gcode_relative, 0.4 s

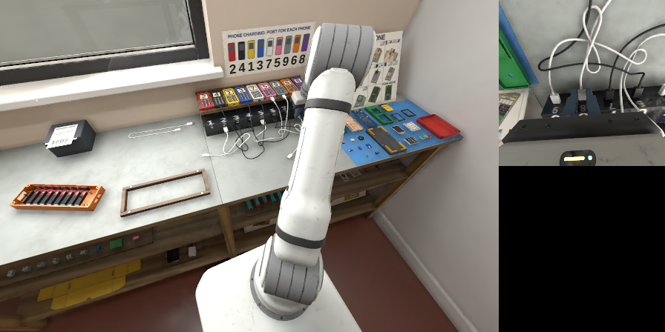R 584 -366 39, 25 -3 -97, 10 99 -1, 15. Base. Camera -7 120 572, 59 -25 -77, -39 -92 0

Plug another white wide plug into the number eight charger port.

G91 G1 X6.8 Y-0.2 Z0.6 A0.0 B0.0 C0.0 S0.0
